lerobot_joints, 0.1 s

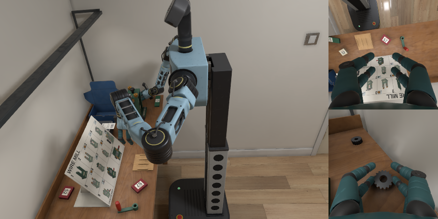R joints 24 60 -93 60 -47 -42 -107, 413 -583 834, 74 -44 -51, -51 -86 0, 31, tips 18 -24 131, 19 23 131, -19 27 132, -19 -27 132. L joints 60 73 -62 139 -96 96 143, 330 235 1141, -1 0 -100, 16 99 0, 37, tips 19 27 131, 19 -26 131, -19 -26 131, -19 26 131. Torso joints 888. Base. Camera 83 1052 1897, 7 -80 -59, -100 -3 -8
{"right_j1.pos": 24.1, "right_j2.pos": 60.0, "right_j3.pos": -92.7, "right_j4.pos": 60.5, "right_j5.pos": -46.8, "right_j6.pos": -42.2, "right_j7.pos": -106.8, "right_grip.pos": 28, "right_thumb_x.pos": 18.1, "right_thumb_y.pos": -23.6, "right_thumb_z.pos": 131.0, "right_index_x.pos": 18.6, "right_index_y.pos": 23.5, "right_index_z.pos": 130.9, "right_middle_x.pos": -18.6, "right_middle_y.pos": 26.9, "right_middle_z.pos": 131.8, "right_ring_x.pos": -18.6, "right_ring_y.pos": -26.7, "right_ring_z.pos": 131.8, "left_j1.pos": 59.8, "left_j2.pos": 73.5, "left_j3.pos": -62.1, "left_j4.pos": 138.6, "left_j5.pos": -96.3, "left_j6.pos": 95.6, "left_j7.pos": 143.5, "left_grip.pos": 33, "left_thumb_x.pos": 18.6, "left_thumb_y.pos": 26.7, "left_thumb_z.pos": 131.3, "left_index_x.pos": 18.6, "left_index_y.pos": -26.5, "left_index_z.pos": 131.1, "left_middle_x.pos": -18.6, "left_middle_y.pos": -26.3, "left_middle_z.pos": 131.4, "left_ring_x.pos": -18.6, "left_ring_y.pos": 26.4, "left_ring_z.pos": 130.9, "t1.pos": 888.2, "forward.pos": 0.0, "left.pos": 0.0, "turn_left.pos": 0.0}

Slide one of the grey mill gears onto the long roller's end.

{"right_j1.pos": 24.8, "right_j2.pos": 69.2, "right_j3.pos": -92.1, "right_j4.pos": 74.8, "right_j5.pos": -42.7, "right_j6.pos": -45.1, "right_j7.pos": -113.2, "right_grip.pos": 28, "right_thumb_x.pos": 18.2, "right_thumb_y.pos": -23.8, "right_thumb_z.pos": 131.1, "right_index_x.pos": 18.6, "right_index_y.pos": 23.8, "right_index_z.pos": 131.0, "right_middle_x.pos": -18.6, "right_middle_y.pos": 16.9, "right_middle_z.pos": 128.8, "right_ring_x.pos": -18.6, "right_ring_y.pos": -16.7, "right_ring_z.pos": 129.8, "left_j1.pos": 59.7, "left_j2.pos": 73.6, "left_j3.pos": -62.0, "left_j4.pos": 138.7, "left_j5.pos": -96.3, "left_j6.pos": 95.6, "left_j7.pos": 143.5, "left_grip.pos": 33, "left_thumb_x.pos": 18.6, "left_thumb_y.pos": 26.7, "left_thumb_z.pos": 131.3, "left_index_x.pos": 18.6, "left_index_y.pos": -26.1, "left_index_z.pos": 130.8, "left_middle_x.pos": -18.6, "left_middle_y.pos": -26.6, "left_middle_z.pos": 131.5, "left_ring_x.pos": -18.6, "left_ring_y.pos": 25.6, "left_ring_z.pos": 131.4, "t1.pos": 888.4, "forward.pos": 0.0, "left.pos": 0.0, "turn_left.pos": 0.0}
